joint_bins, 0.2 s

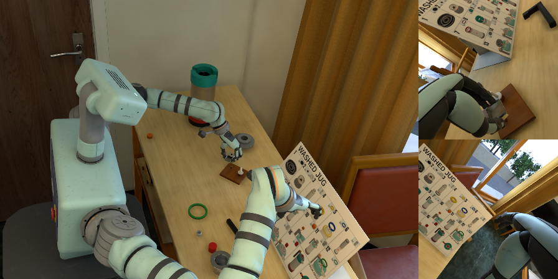R joints 79 84 -35 113 116 -108 83, 494 -288 395, 0 1 -100, 100 0 0, 81, tips 13 -26 94, 18 105 94, 3 106 95. L joints 48 59 -42 88 96 -61 -1, 567 260 77, 0 0 -100, -72 70 0, 23, tips 13 -19 104, 18 -54 105, 3 -55 105. Torso joints 227. Base. Camera 17 -883 1290, 28 69 -67, 95 -31 7

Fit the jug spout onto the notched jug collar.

128 128 128 128 128 128 128 255 128 128 128 128 128 128 128 128 128 130 146 132 141 121 127 167 24 128 128 128 128 128 128 128 128 128 128 128 128 128
